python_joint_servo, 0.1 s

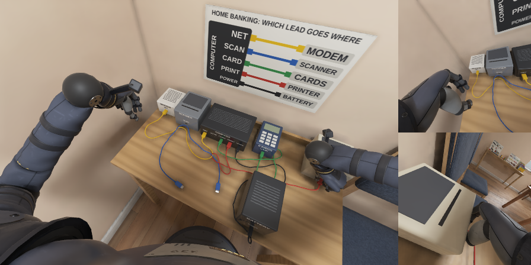R joints 68 58 -108 100 -128 91 -10, 423 -423 41, 14 -6 -99, -38 -93 1, 12, tips 12 34 124, 23 60 125, 5 61 125, -10 43 56, -22 41 51. L joints 19 46 -11 130 -144 96 -130, 476 283 251, 4 -14 -99, -97 -25 0, 24, tips 15 -27 125, 24 -67 126, 6 -66 125, -10 -40 66, -22 -40 59. Torso joints 743. Base. Head 9 54. Camera 119 12 685, 58 9 -81, 15 -99 0
right.servo_j([1.183, 1.007, -1.883, 1.737, -2.236, 1.592, -0.175])
right.gripper.move(0.012)
right.move_thumb(0.012, 0.034, 0.124)
right.move_index(0.023, 0.060, 0.125)
right.move_middle(0.005, 0.061, 0.125)
right.move_ring(-0.010, 0.043, 0.056)
right.move_little(-0.022, 0.041, 0.051)
left.servo_j([0.333, 0.808, -0.185, 2.266, -2.511, 1.676, -2.267])
left.gripper.move(0.024)
left.move_thumb(0.015, -0.027, 0.125)
left.move_index(0.024, -0.067, 0.126)
left.move_middle(0.006, -0.066, 0.125)
left.move_ring(-0.010, -0.040, 0.066)
left.move_little(-0.022, -0.040, 0.059)
torso.move(0.743)
base.move(0.000, 0.000, 0.000)
head.move(0.150, 0.950)

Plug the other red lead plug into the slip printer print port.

right.servo_j([1.183, 1.007, -1.882, 1.735, -2.247, 1.586, -0.178])
right.gripper.move(0.014)
right.move_thumb(0.012, 0.032, 0.124)
right.move_index(0.023, 0.062, 0.125)
right.move_middle(0.005, 0.063, 0.125)
right.move_little(-0.022, 0.042, 0.051)
left.servo_j([0.236, 0.814, -0.201, 2.302, -2.516, 1.586, -2.308])
left.gripper.move(0.029)
left.move_thumb(0.015, -0.025, 0.125)
left.move_index(0.024, -0.068, 0.125)
left.move_middle(0.006, -0.068, 0.125)
left.move_ring(-0.010, -0.040, 0.065)
head.move(0.148, 0.950)
